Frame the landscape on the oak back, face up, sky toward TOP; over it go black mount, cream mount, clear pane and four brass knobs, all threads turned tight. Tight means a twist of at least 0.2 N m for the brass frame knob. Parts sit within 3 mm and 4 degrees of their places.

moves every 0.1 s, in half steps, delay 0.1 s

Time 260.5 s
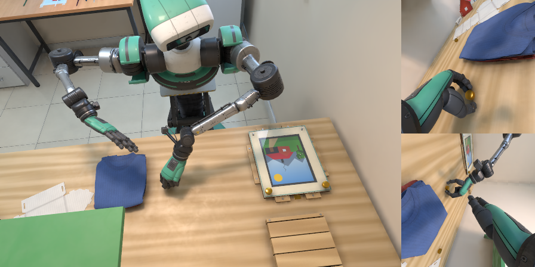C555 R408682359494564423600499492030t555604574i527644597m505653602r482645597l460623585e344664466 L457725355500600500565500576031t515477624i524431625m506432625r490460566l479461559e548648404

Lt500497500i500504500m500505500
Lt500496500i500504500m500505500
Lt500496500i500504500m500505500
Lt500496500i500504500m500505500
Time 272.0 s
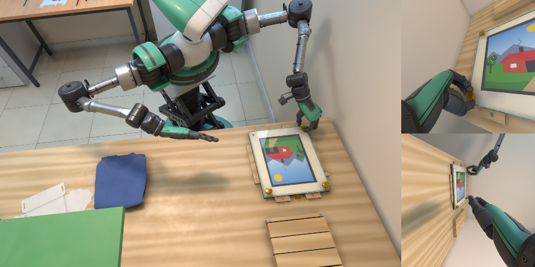C555 R480682353533564431591499543030t555604574i527644597m505653602r482645597l460623585e372665414 L597719406500600501443499582016t515471624i524439625m505441625r490457556l478458551e599649506

L502506501499584502500
L502506501500580502500
L502506500500580502500
L500506500501582504500t500480494m501507497e506548484
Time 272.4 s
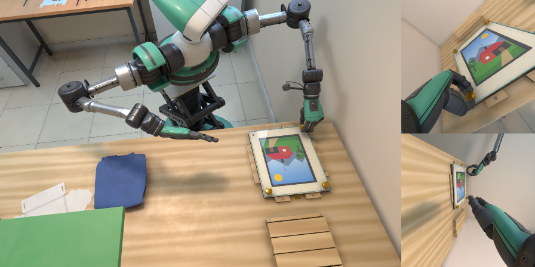C555 R480682353533564431591499542030t555604574i527644597m505653602r482645597l460623585e372665414 L597719406501600500500500600016t515471624i524438625m505441625r490457556l478458551e600654513

L500506500503586503500e505560472
L500508502503596503500
L500508502503608503500
L498506500501592504500
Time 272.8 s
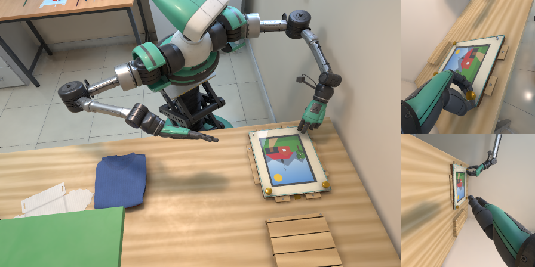C555 R480682353533564431591499542030t555604574i527644597m505653602r482645597l460623585e372665414 L597719405501600500561499579016t515470624i524438625m506441625r490457556l478458551e601663507

L498506500501550504500
hold
hold
L500506502
